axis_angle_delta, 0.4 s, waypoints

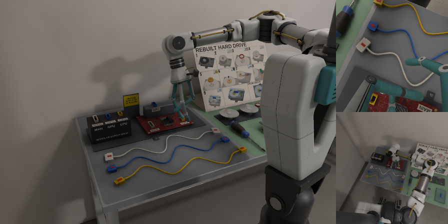R 506 -75 87, -35 -6 -94, 25 96 -16, 74, tips 0 53 154, 33 19 200, -33 19 200. Base. Camera -228 540 607, 73 -50 -47, -57 -82 1

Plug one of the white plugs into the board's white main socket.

position: 1.8 -6.7 3.4; rotation: -0.98 -0.14 -0.11 31.3; gripper: 7.3; thumb: 0.0 0.0 0.0; index: 0.0 0.0 0.0; middle: 0.0 0.0 0.0
base: 0.0 0.0 0.0
